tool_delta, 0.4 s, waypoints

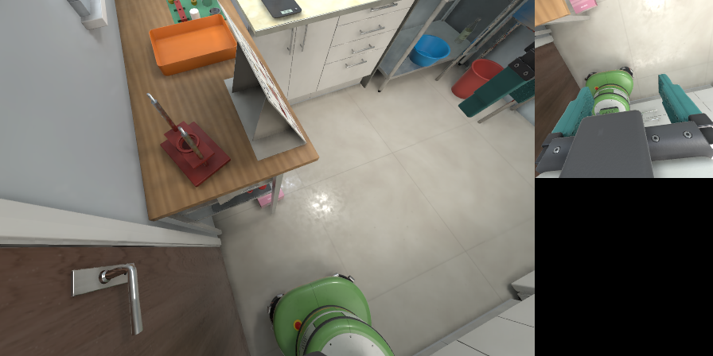R 386 230 231, 0 100 0, 96 0 30, 94. Base. Head -17 69. Camera 570, 0 93 36, 100 0 0

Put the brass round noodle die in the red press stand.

R500500501 B517485500 E500500
